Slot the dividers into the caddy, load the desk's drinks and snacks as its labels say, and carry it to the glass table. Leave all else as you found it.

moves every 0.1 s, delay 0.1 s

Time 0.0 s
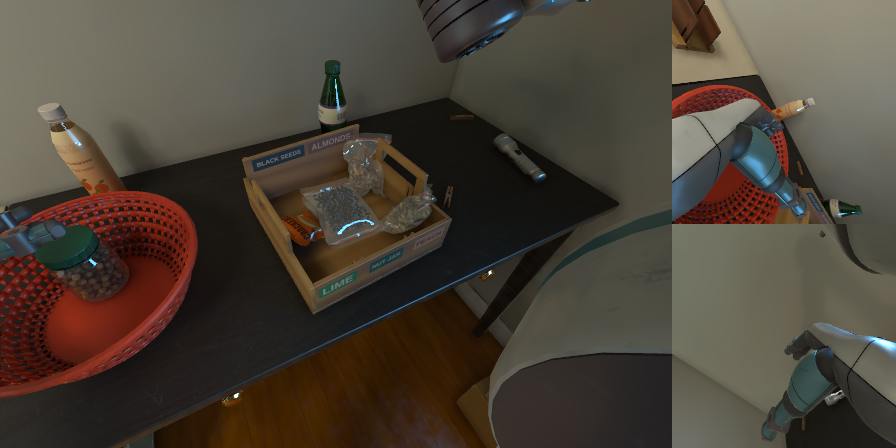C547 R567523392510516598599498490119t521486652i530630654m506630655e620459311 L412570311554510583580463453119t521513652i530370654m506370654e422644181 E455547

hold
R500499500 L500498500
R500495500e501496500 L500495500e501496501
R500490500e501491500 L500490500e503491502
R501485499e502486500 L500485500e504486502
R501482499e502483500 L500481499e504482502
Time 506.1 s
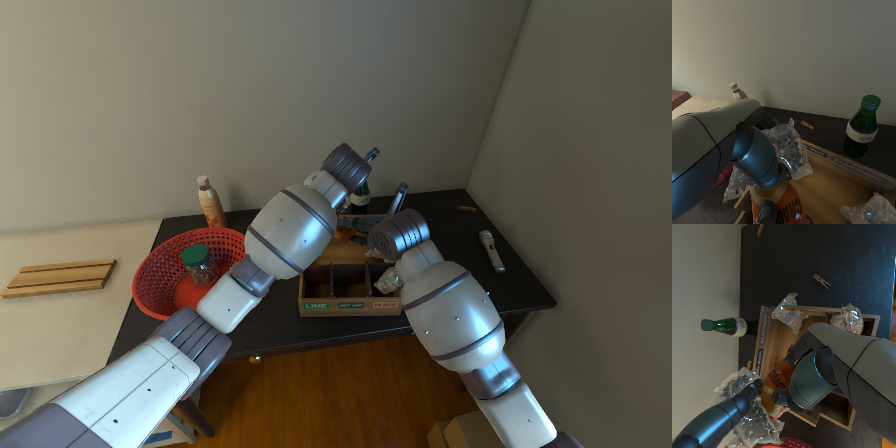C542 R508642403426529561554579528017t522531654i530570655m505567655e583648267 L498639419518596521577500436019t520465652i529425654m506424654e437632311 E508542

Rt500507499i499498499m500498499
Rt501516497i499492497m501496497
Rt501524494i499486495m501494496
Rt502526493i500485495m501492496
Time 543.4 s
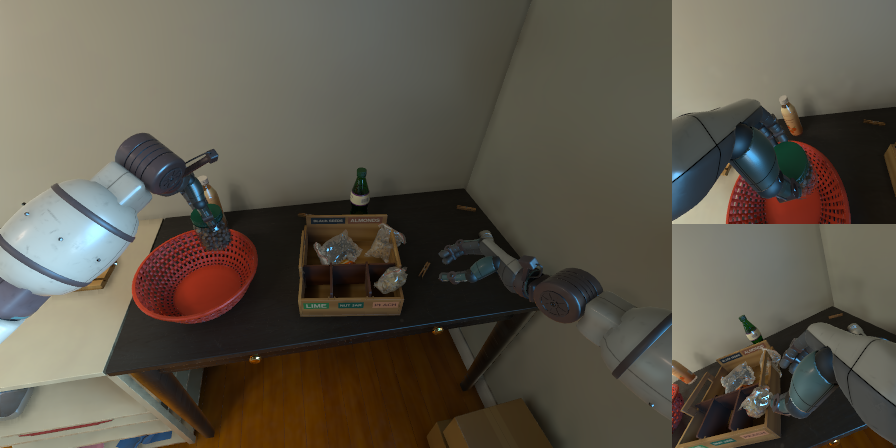C542 R569650376422557525530500595050t521523653i530593655m506593655e655605234 L423628401516598511555500417068t521495654i530406654m505407655e363611284 E508542

L556497492e529514523
L557498492e532515523
L557499491e533515523
L556499490e534514522
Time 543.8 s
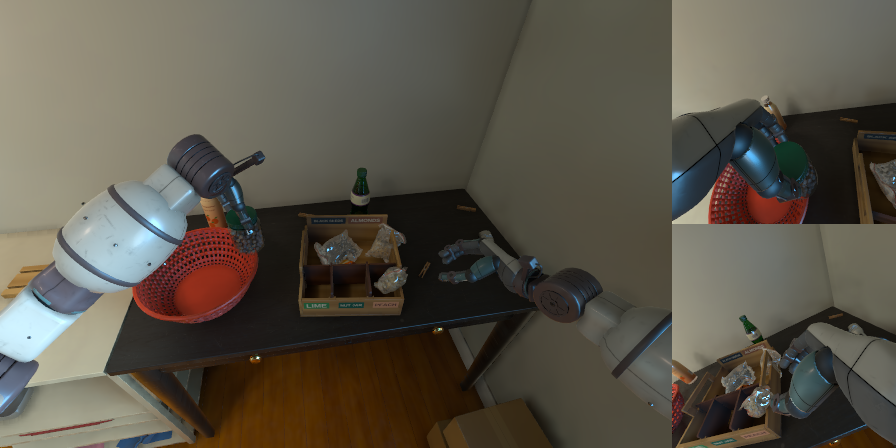C542 R570650376422557525530500595050t521523653i530593655m506593655e655605234 L446627398516598511555500417068t521495654i530406654m505407655e376617293 E508542

L556498489e536513521
L555498489499500499500e537512520
L555499488e538512519
L555500487e539511518
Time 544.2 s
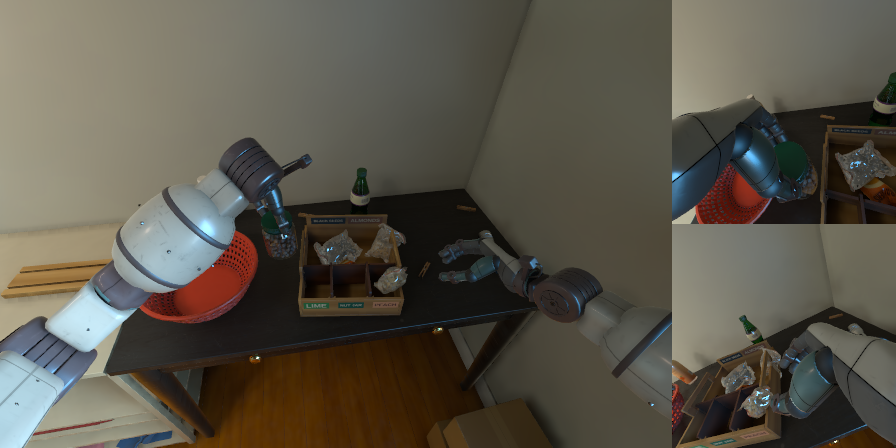C542 R570650377422557525530500595050t521523653i530593655m506593655e655605234 L469627394516598511556500417068t521495654i530406654m505407655e391622302 E508542

L556500486e540510517
L556500486e541509516
L555501486e542509515
L554501486499501499500e543508513
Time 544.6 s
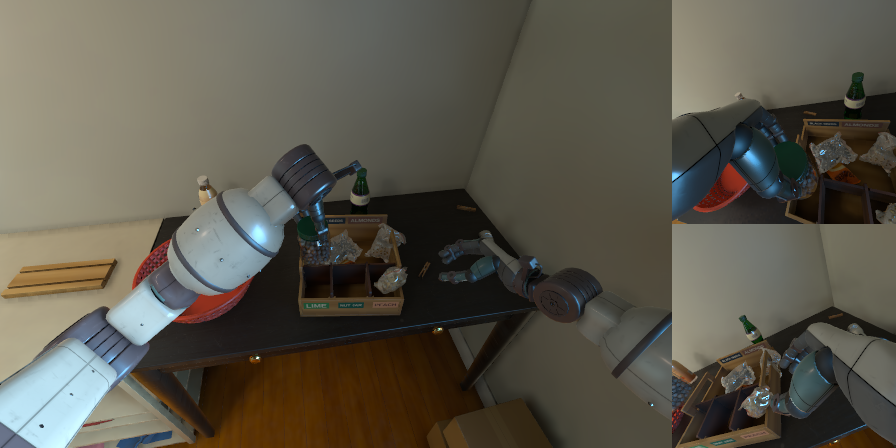C542 R570650376422557525530500595050t521523653i530593655m506593655e655605234 L492627388516598511556500417068t521495654i530406654m505407655e408626308 E508542

L551505487e540507510
L545510489e534507505
L528522493t499482500m501507498e519510496
L511528497e505511490
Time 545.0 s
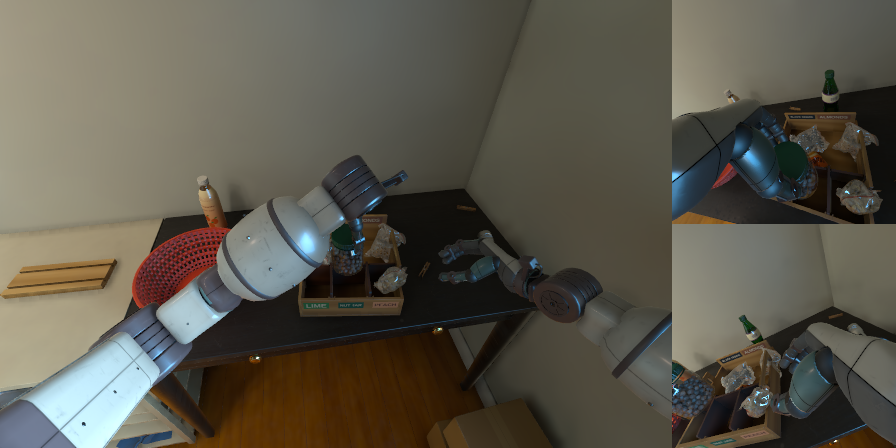C542 R569650377422557525530500595050t521523653i530593655m506593655e654605234 L510631383517598510555499416068t521495654i530406654m505407655e421629311 E508542

L501522499e497508491
hold
hold
hold
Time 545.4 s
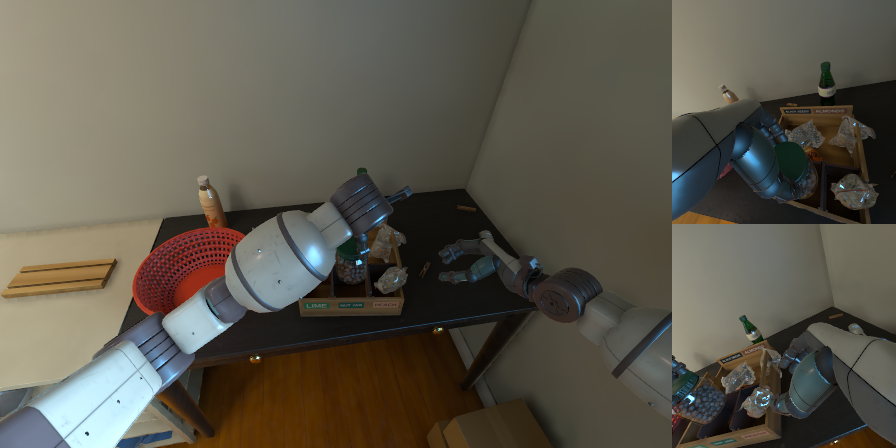C542 R570650377422557525530500595050t521523653i530593655m506593655e655605234 L510637383517598510555499416068t520495654i530406654m505407655e422631308 E508542

Lt502482499
hold
hold
L499498500
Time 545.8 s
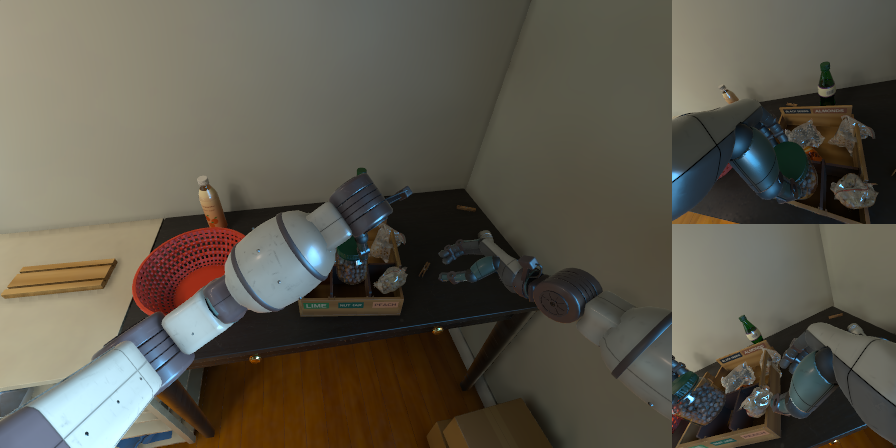C542 R570650377422557525530500595050t521523653i530593655m506593655e655605234 L510637383517598510555499416068t521495653i530406654m505407655e421631308 E508542

hold
hold
hold
L501506500500499501500
L501513500
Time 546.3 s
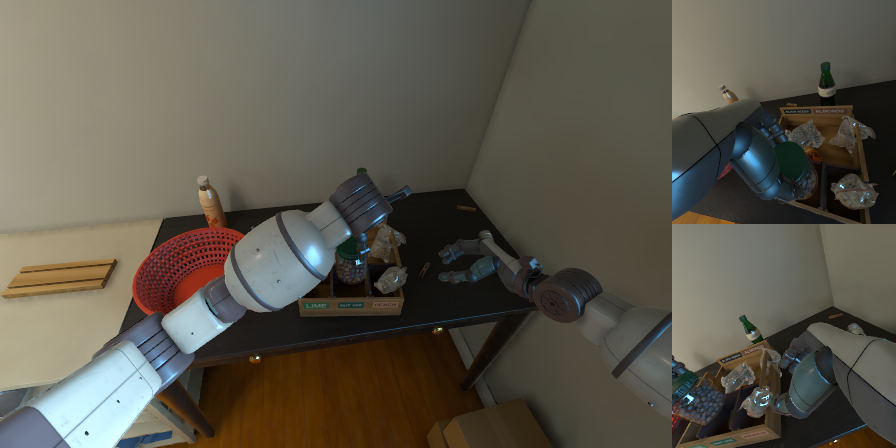C542 R570650377422557525530500595050t521523653i530593655m506593655e655605234 L510637383517598510555499416068t521495653i530406654m505407655e421631308 E508542

L501518500500500502500
L500518501
L500520501500500501500
L500523500e496505493
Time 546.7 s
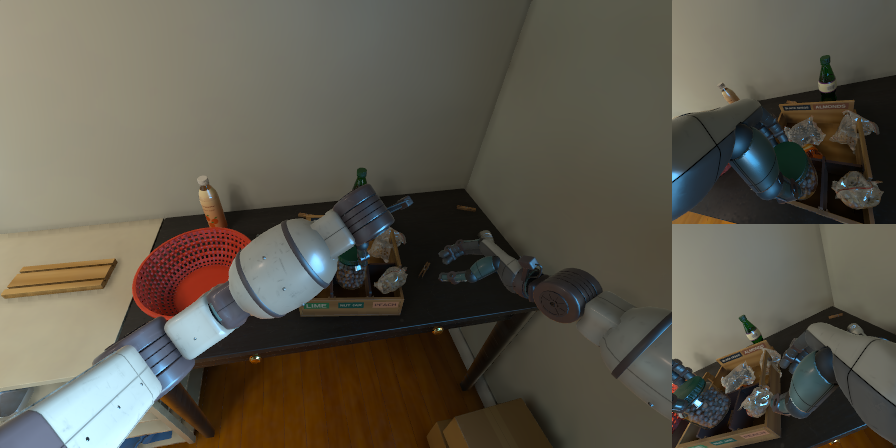C542 R570650377422557525530500595050t521523653i530593655m506593655e655605234 L510644383515598510555500417068t521495653i530406654m505407655e421634306 E508542

L500525500e495506493
L499525500e496506492
L500526500e497507491
L500524500
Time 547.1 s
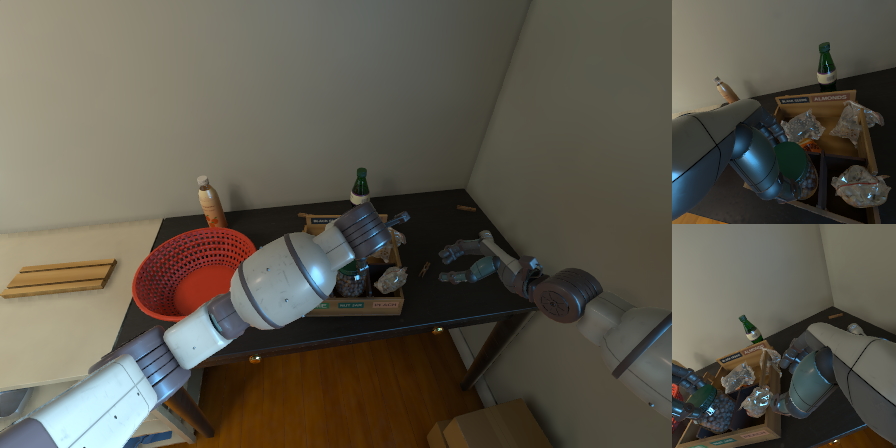C542 R570650376422557525530500595050t521523653i530593655m506593655e655605234 L510655383515598510555500417068t521495653i530406654m505407655e420636302 E508542

L500524499
L500522499
L500515500
L500511500
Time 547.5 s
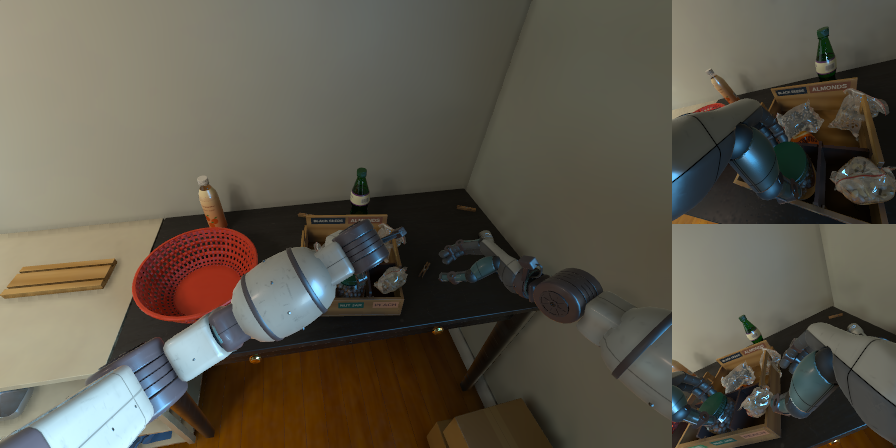C542 R570650376422557525530500595050t521523653i530593655m506593655e655605234 L510665383515598510555500417068t521495653i530406654m505407655e419638299 E508542

L500508500
L500507500
L500504500
L500501500
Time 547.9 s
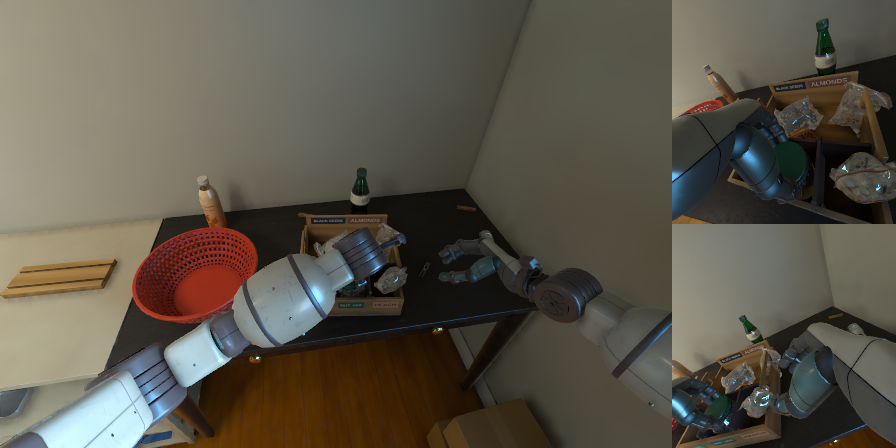C542 R570650376422557525530500595050t521523653i530593655m506593655e655605234 L510668383515598510555500417068t521495653i530406654m505407654e419639298 E508542

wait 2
L500501500t501486501i500508499m501505499
Lt500495501i500503500m500502500
Lt500501500i500499500m500499500
hold
Li500499500m500499500
Lt500501500i500499500m500499500
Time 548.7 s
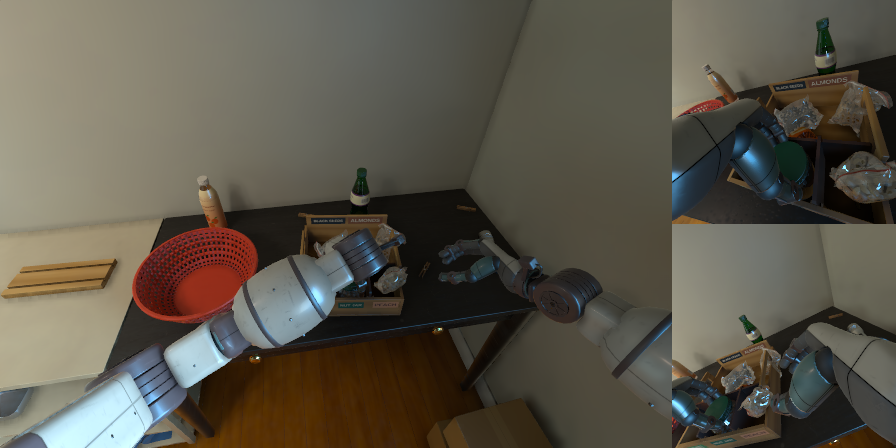C542 R570650376422557525530500595050t521523653i530593655m506593655e655605234 L510668383515598510555500417072t521498653i530405654m505406654e419639298 E508542

Lt500502500i500497500m500497500
Lt500505500i500490500m500490500
Lt500506500i500485500m500485500
Lt500506500i500485500m500484500
Lt500502500
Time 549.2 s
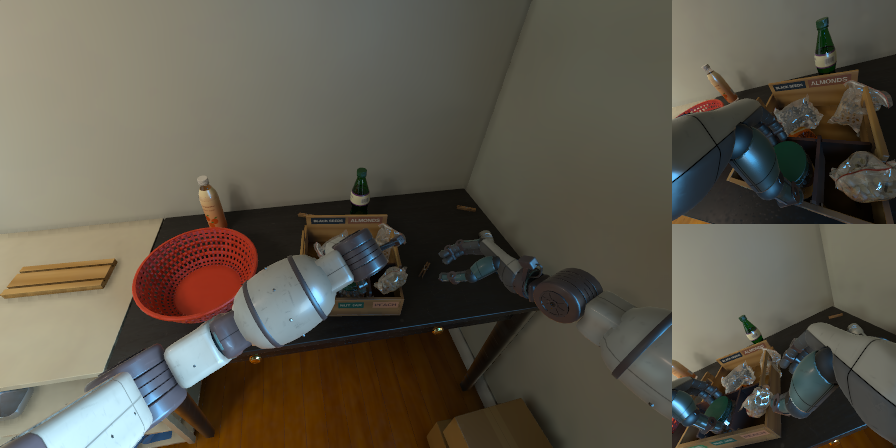C542 R570650377422557525530500595050t521523653i530593655m506593655e655605234 L510668383515598510555500417093t521504653i530390655m505391655e419639298 E508542

Lt500499500m500494500
Lt501497500m500495500
Lt501497500m500495500
Lt500497500m500495500
Lt500497500m500495500
Lt500497500m500495500
L500498501m500494500
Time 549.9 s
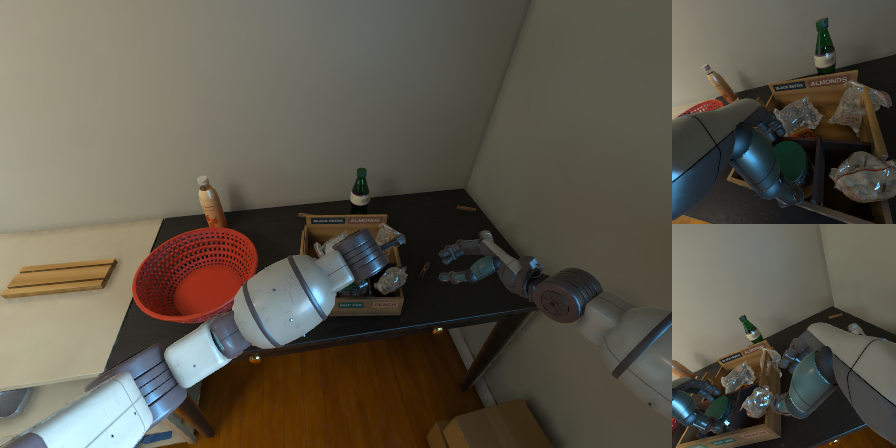C542 R570650377422557525530500595050t521523653i530593655m506593655e655605234 L510668383515598510555500417092t522499653i530386655m506387654e419639298 E508542

L500495501
L500492501
L500490500m500501500e498495505
L500483499m500503500
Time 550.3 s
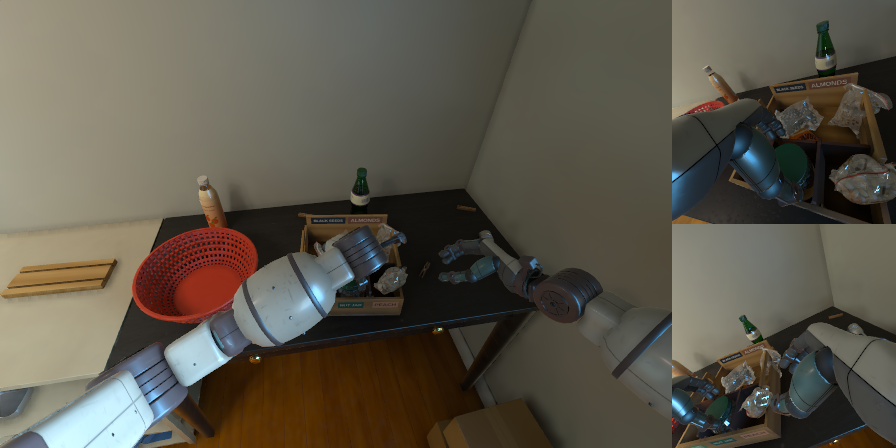C542 R570650376422557525530500595050t521523653i530593655m506593655e655605234 L510665383515598510555500417094t522499653i530386655m506382654e419639299 E508542

L500475500m500504500
L500465500
R498501500500499499500 L498456501501500499500e501489514
R491501503502493496500e502491513 L488455504504498495500e488491507
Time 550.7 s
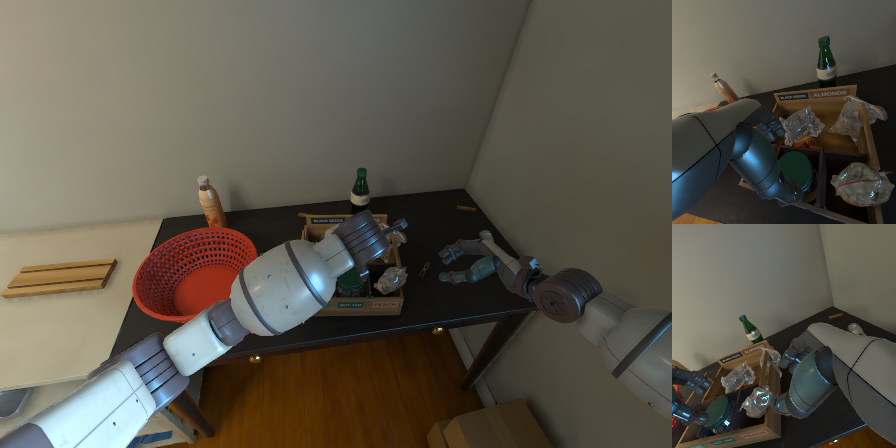C542 R569650377422557525530500595050t521523653i530593655m506593655e655605234 L510651384516598511555500417092t522498653i530386655m506386654e420635303 E508542

R483503505504488493500e503485523 L476464507507497490500e475496494
R479503507506485491500 L468476510510495486500e466503481
R477503506506484491500 L465484511512495485500e462506474
R478503506506484491500 L464490511513495485500e461507469
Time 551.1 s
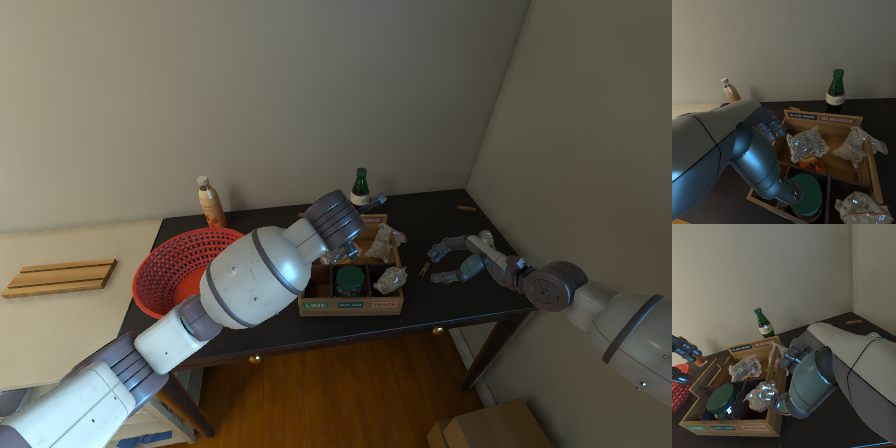C542 R561652378425565514510490599050t521523653i530593655m506593655e655600244 L500640388531592524560501420092t522498653i530386655m506386654e408635298 E508542

R478503506506484491500 L463491512513494485500e462505467
R478502506506484491500 L458491514512493485500e463503467
R477502506506484491500 L452493517511492487500e464501467
R476504506505483491500 L448495519509491489500e467498471
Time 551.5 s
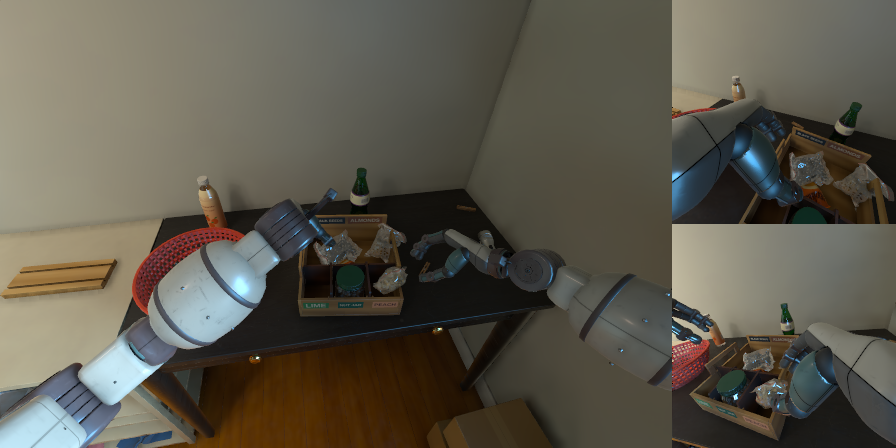C542 R552654380433574504486482597050t521523653i530593655m506593655e651601254 L483635394545579542567501426092t522498653i530386654m506386654e392636285 E508542

R478502506505484492500 L447495520508491492500e472495476
R487502504503490495500 L447497521505491495500e476494483
R495502501 L447500520503491497500e480493488
L448500521502491499500e483492493
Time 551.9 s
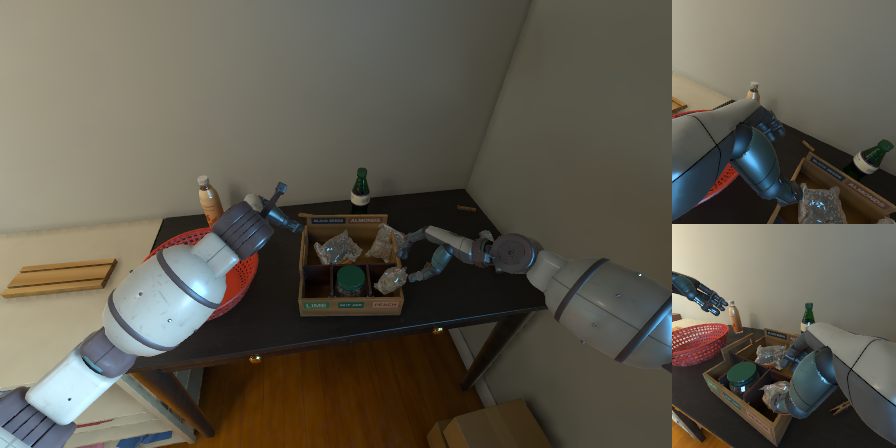C542 R547655382439579498471479593050t521523653i530593655m506593655e647603260 L462634403546571553576499435092t522498653i530386654m506386654e382634277 E508542

L449499521501491500500e485491496
L448500521500491500500e487491498
L447500521500490500500e488491499
L447500521500490500500e490491499
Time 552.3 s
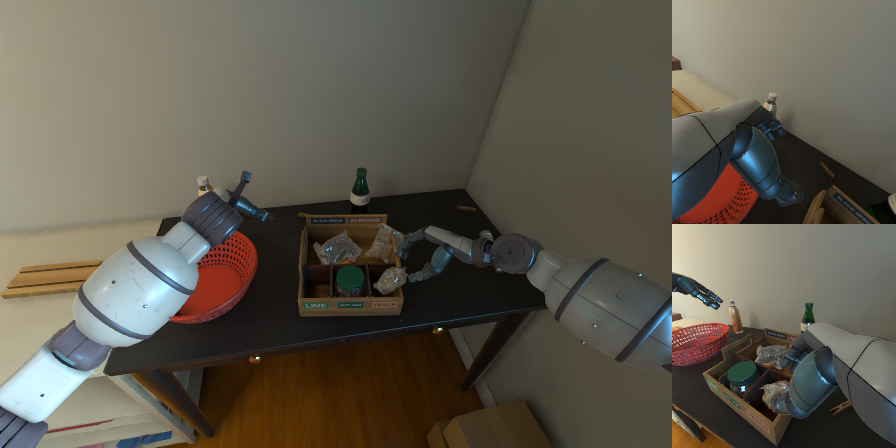C542 R546654382439579498471479593050t521523653i530593655m506593655e647603260 L440633412539570559584499445092t522498653i530386654m506386654e376630276 E508542

L448501521501491500500e492492500
L448500521502491500500e492492500
L448502521502491500500e493494500
L448500521503490499500e495495500
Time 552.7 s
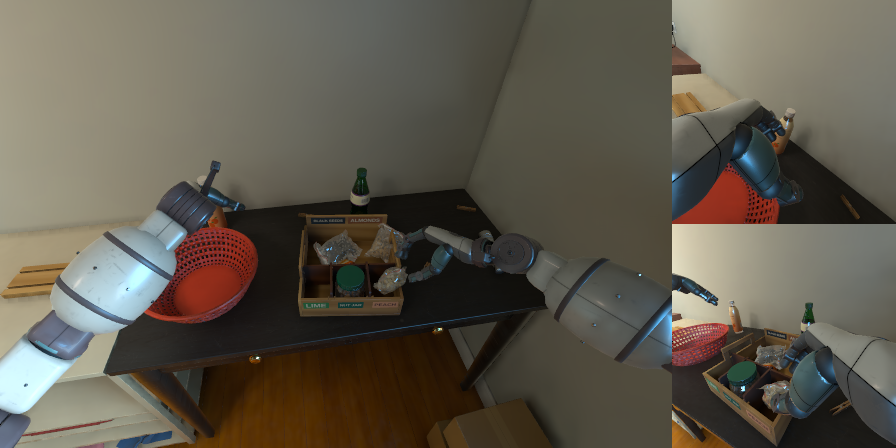C542 R546654382438579498471479593050t521523653i530593655m506593655e647603260 L418634422532569565590500456092t522498653i530386654m506386654e372626276 E508542

L448500521505490499500e497497499
L448501520507490498500e498500497
L448503520509491498500e500503497
L453509521510491497500e505506499
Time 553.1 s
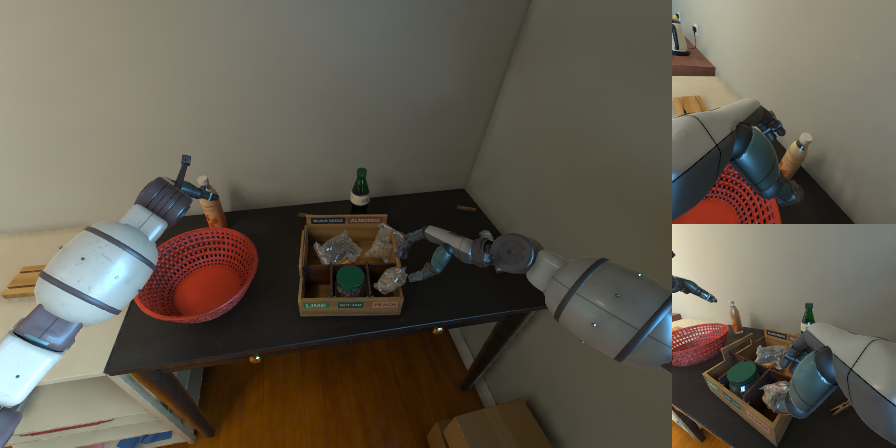C542 R546655382439579498471479593050t521523653i530593655m506593655e647603260 L396634431525562574595500468092t522498653i530386654m506386654e371626275 E508542

L460515522509492497500
L478525521506495499500
L494531518
L503524511
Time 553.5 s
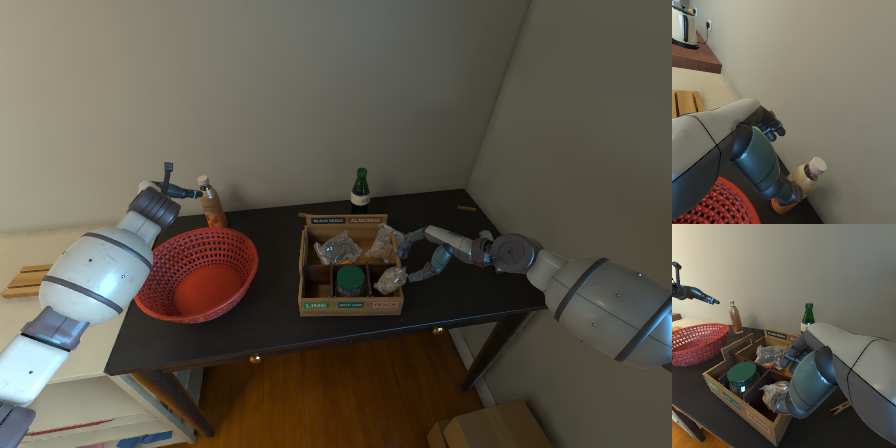C542 R546655382439579498471479593050t521523653i530593655m506593655e647603260 L385643439521556580597500474092t522498653i530386654m506386654e376629277 E508542

hold
hold
hold
hold
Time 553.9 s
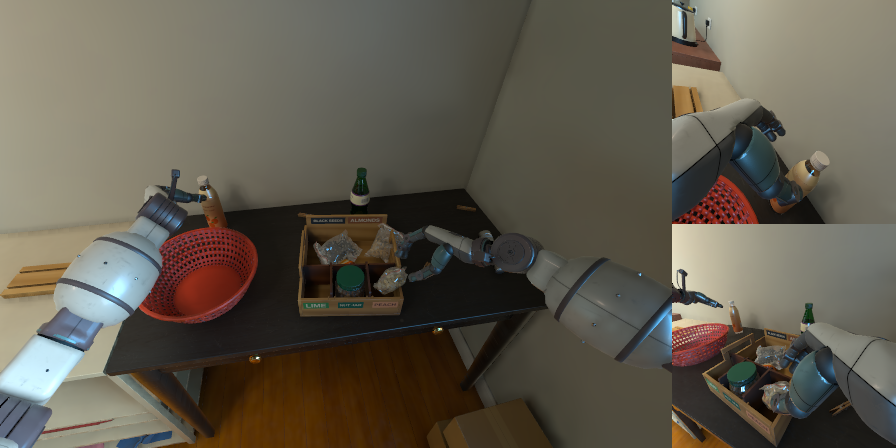C542 R546654382439579498471479593050t521523653i530593655m506593655e647603260 L385645441521555581597500475092t522498653i530386654m506386654e378630278 E508542

hold
L501501501
R501501501
hold
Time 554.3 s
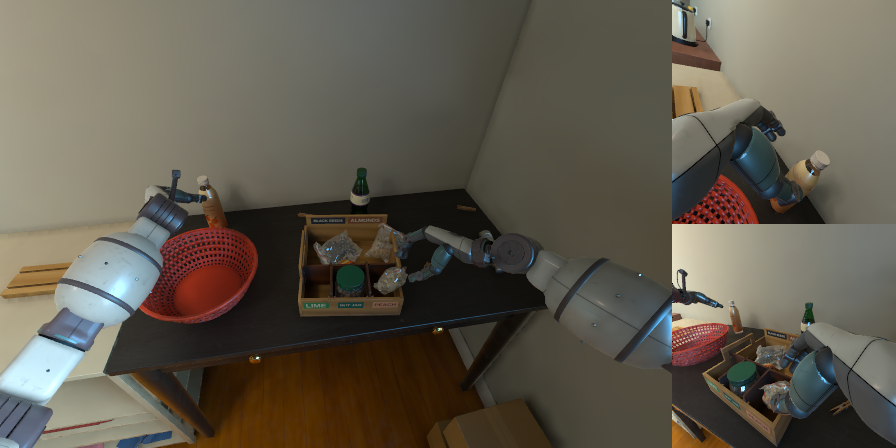C542 R547655382439579498471479593050t521523653i530593655m506593655e647603260 L386645441521555581597500475092t522498653i530386654m506386654e378630278 E508542

R500500500
hold
hold
R496506500 L503510508e506501507
R491512501 L506520516e514503513
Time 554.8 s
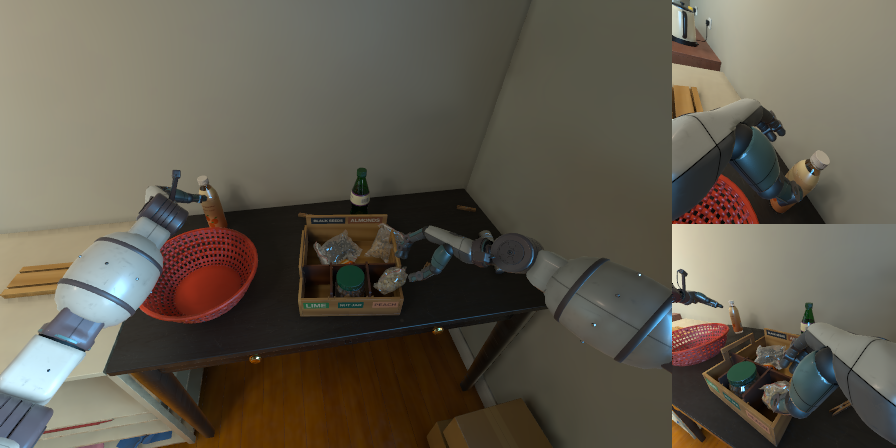C542 R546655382439579499471479593050t521523653i530593655m506593655e646604260 L386646442521555581597500475092t522498653i530386654m506386654e379631279 E508542

R489516501 L508524520e518504516
R490514503 L507520519e517503515
R490513502 L506514517
R489514501 L505513515
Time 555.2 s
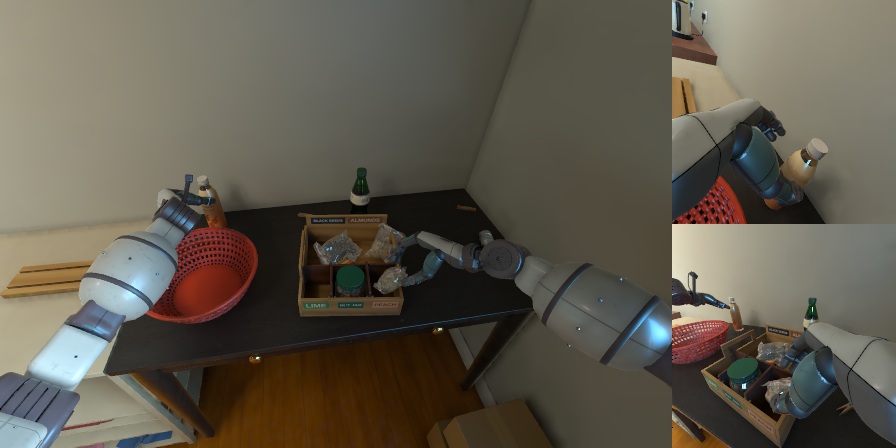C542 R541661383438579498471479593050t521523653i530593655m506593655e643607262 L389654449521555581597500475092t522498653i530386654m506386654e386632285 E508542

R489514500e494504505 L504511516
R489514501e494504505 L504511516
R489514501 L504511516
R490514501 L505511515
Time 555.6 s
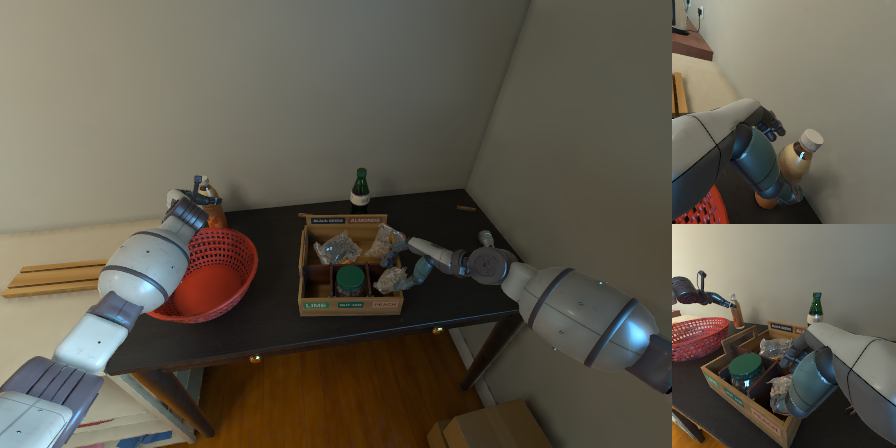C542 R537667383438579498471479593050t521523653i530593655m506593655e640610264 L391659456521555581597500474092t522498653i530386654m506386654e392632291 E508542

R494509501 L503506510
hold
hold
hold
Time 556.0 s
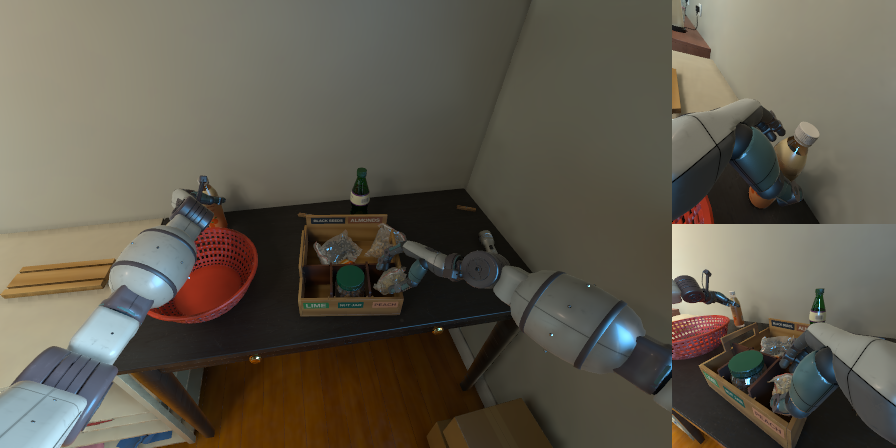C542 R535669383438579498471479593050t521523653i530593655m506593655e639611265 L391660459521555581597501475092t522498653i530386654m506386654e394631294 E508542

hold
Rm499500500
L500501500
hold
Rt500502500i500498500m500498500 Lt500497500i500502500m500502500
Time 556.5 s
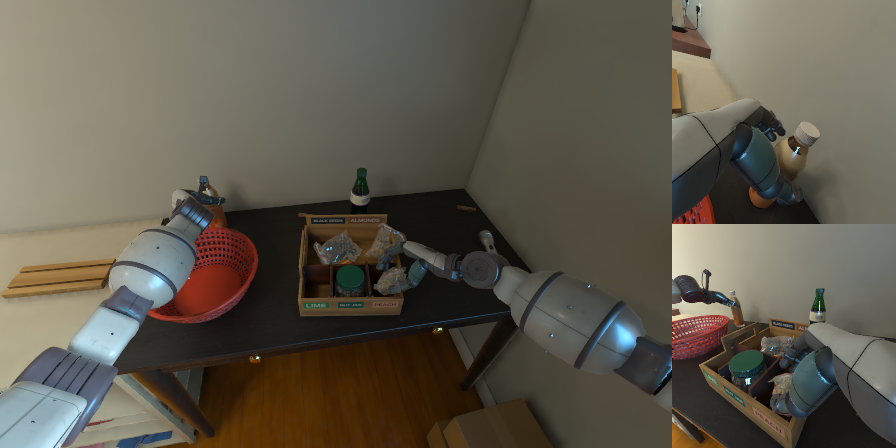C542 R535669383439579498471479593050t521523653i530593655m505593655e639611265 L391661459521555581597501475092t522498653i530386654m506386654e394631294 E508542

Rt500505500i500495500m500495500 Lt500493500i500506500m500505500
Ri500495500 Lm500505500
Rt500504500i500495500m500495500 Lt500494500i500506500m500505500
Rt500504500i500495500m500494500 Lt499494500i500506500m500505500
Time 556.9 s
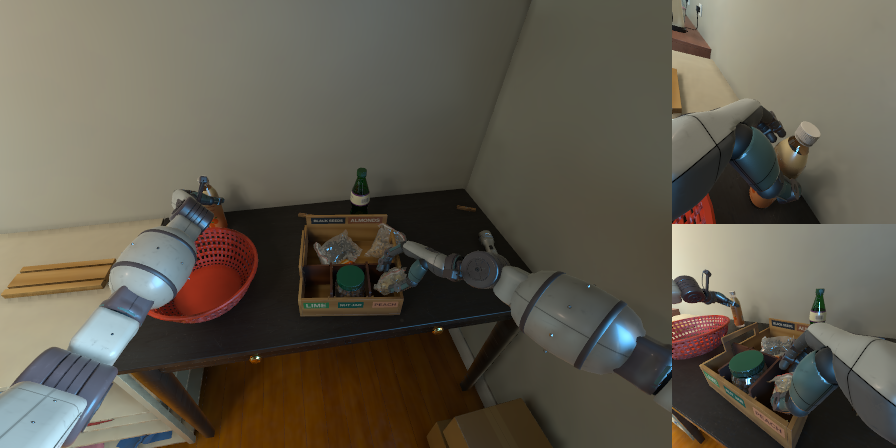C542 R535669383439579498471479593042t522527653i530588655m505590655e639611265 L391661459521555581597500475081t522492653i530391654m506390654e394631294 E508542

Ri500495500 Li500506500m500505500
Rt500504500i500495500m500494499 Lt500495500i500505500m500505500
Rt500505500i500494500m500493499 Lt500495500i500505500m500505500
Ri500494500 Li500505500m500505500
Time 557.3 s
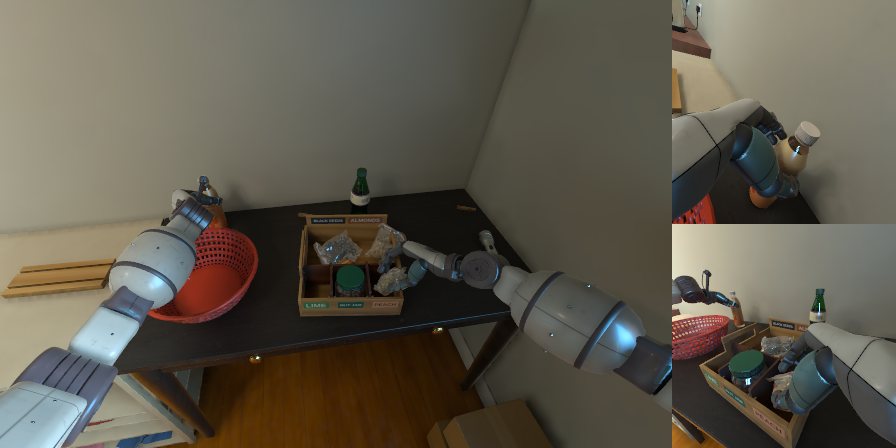C542 R535669383438579498471479593034t522529653i530582655m505586655e639611265 L391661459521555581597500475068t521487653i530398654m506397654e394631294 E508542

Rt500505500i500494500m500493499 Lt500501500i500505500m500505500
Rt500505500i500494500m500498499 Li500505500m500505500
Rt500506500i500494500 Li500505500m500505500
Rt500507499i500494499 Li500505500m500505500
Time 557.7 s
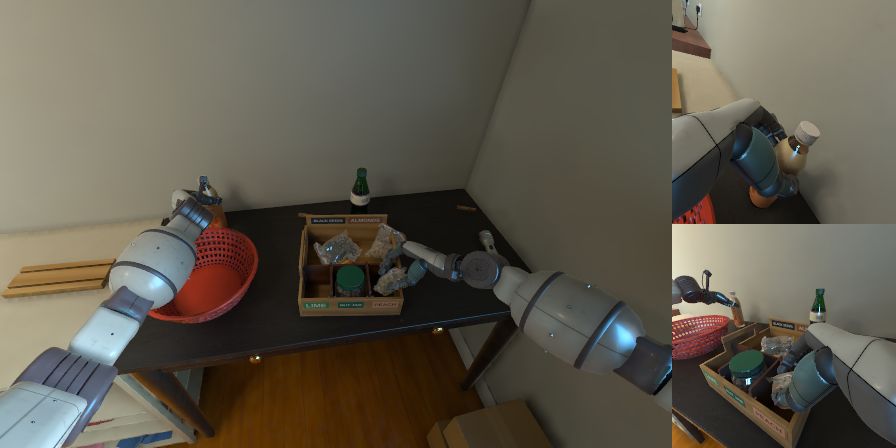C542 R535669383438579498471479593026t522533654i530575655m505583655e639611265 L391661459521555581597500475062t521487653i530405655m506403654e394631294 E508542

Rt500508499i500493499 Li500505500m500505500
Rt500503499i500493499 Li500505500m500505500
Ri500494500m500499500 Li500505500m500505500
Rt500506499i500497499 L501500500500500499500i500499500m499505500
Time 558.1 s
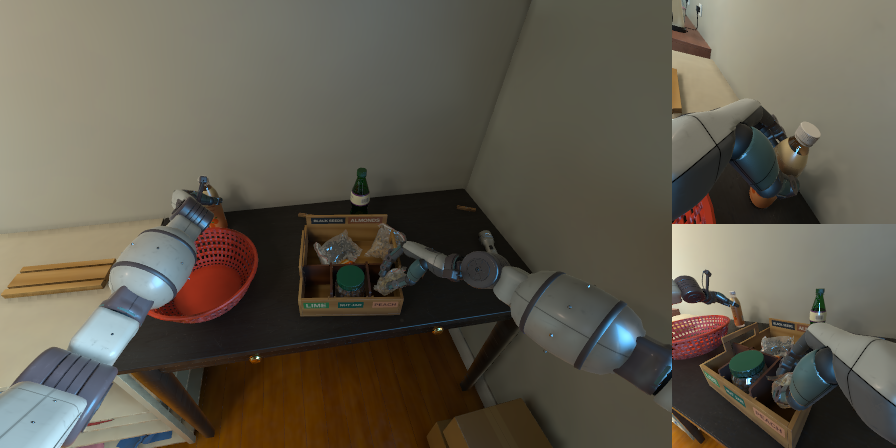C542 R535669383438579498471479593022t522534654i530571655m505583655e639611265 L391661459521555581597501475057t521488653i530410655m506409654e394631294 E508542

Rt501513497i500494497m501496499 L501500500m499505500
Rt501519495i499490495m501494498 Lt500495500i500503500m499500500
Rt501519495i499489496m500494498 Lt501488500i500508499m500502499
Lt501482499i500511498m501504498
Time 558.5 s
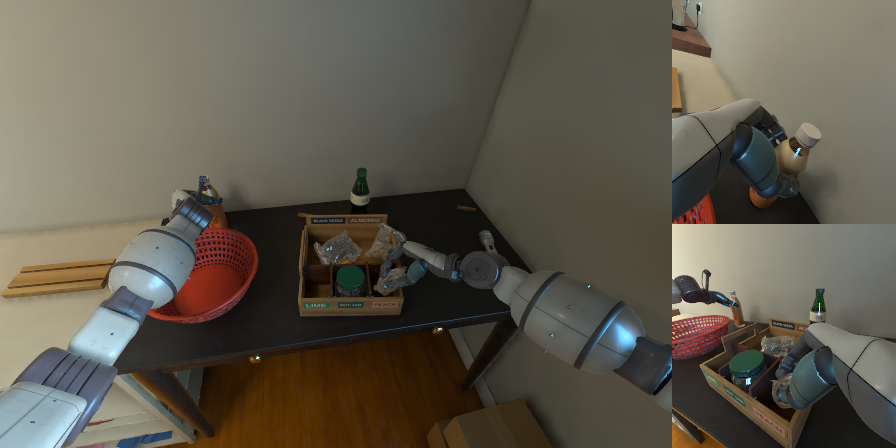C542 R535669383438579498471479593013t522541652i530567653m506582654e639611265 L391661459521555581597500475055t521487653i530410655m505411655e395631294 E508542

Lt501481498i500511497m501506498
Ri500491497m500494498 Lt501481498i499513497m501507498
Rt501514496
hold
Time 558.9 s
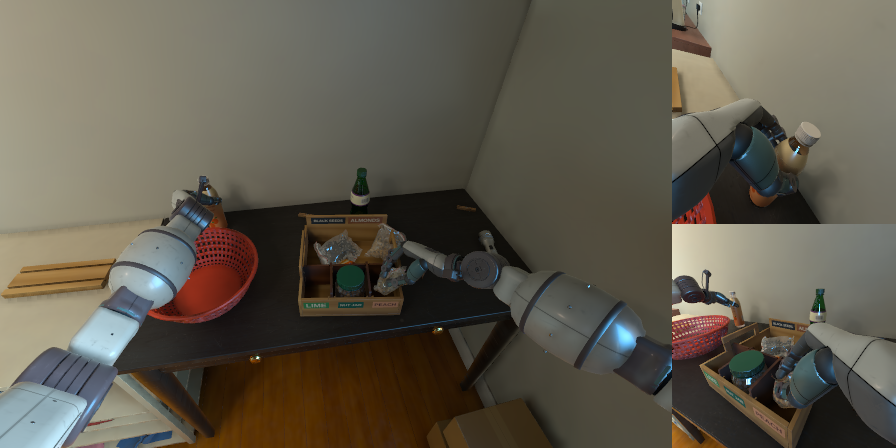C542 R535669383438579498471479593011t521542652i530567654m505581654e639611265 L391661459521555581597500475051t521484653i530412654m506412654e395631294 E508542

Ri499490497m501494499 Li500512498
Ri499490496
Rt502514496
Rt502515496i499489496m500494498
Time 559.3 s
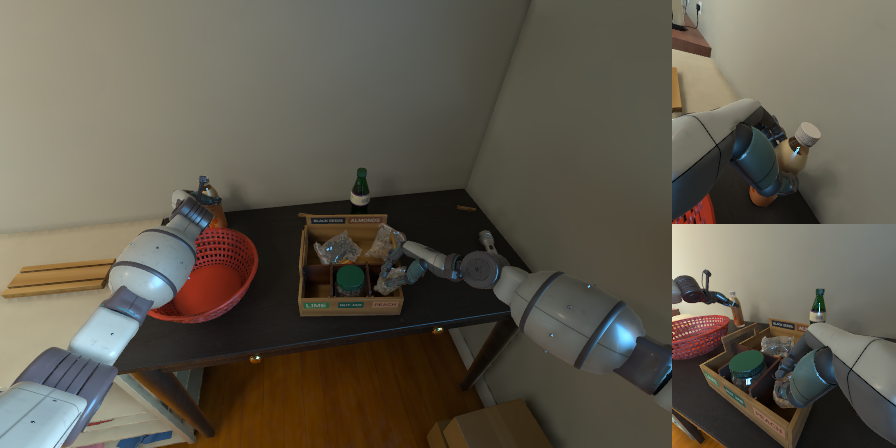C542 R535669383439579498471479593010t521543652i530567654m506580655e639611265 L391661459521555581597500475050t521484653i530412655m506413654e395631294 E508542

hold
hold
Rt502515495i500488495m500494498
L500499500
L500495501
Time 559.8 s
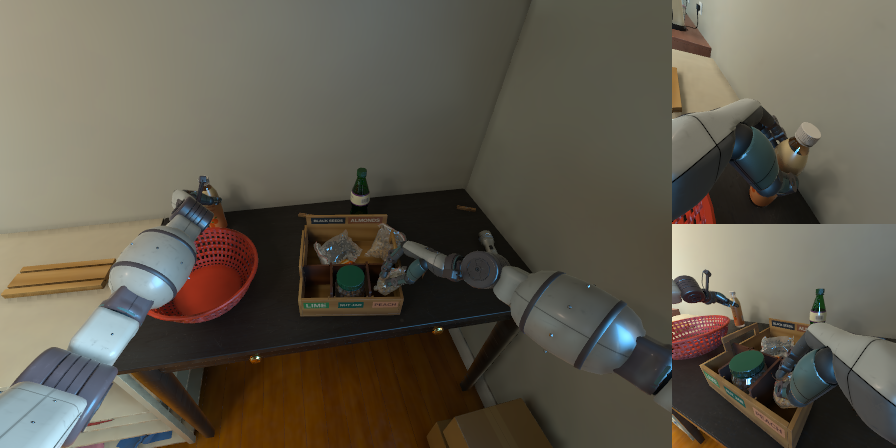C542 R535669383439579498471479593009t521544653i530567655m506579654e639611265 L391661459521555581597500475050t521484653i530412655m506413654e395631294 E508542

L500489501
L500483501
L500478499e492494501
Ri499489496 L500473499e490493501
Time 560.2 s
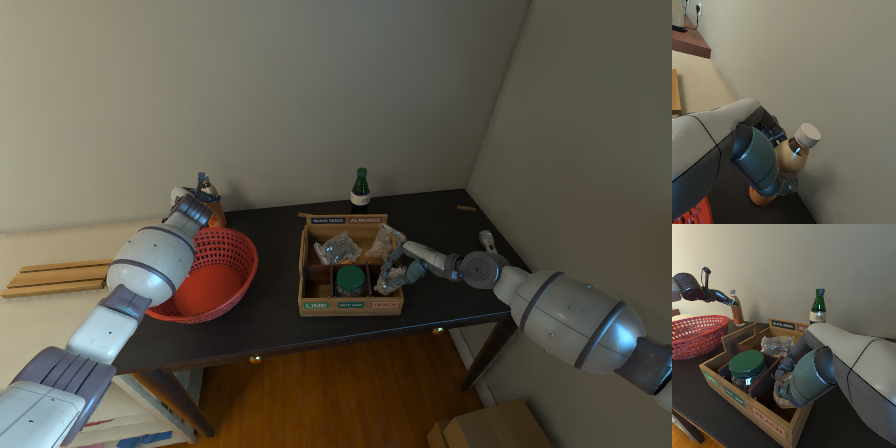C542 R535669383439579498471479593008t521544653i531566654m506579654e639611264 L391656459521555581597500475050t520484653i530413655m506413654e393630294 E508542

R501501499 L500468499e490492502
R506498499500501500500 L500466500e491492503
R512495498499503501500 L500466500e492491503
R516494498499503502500 L501466500e492491504
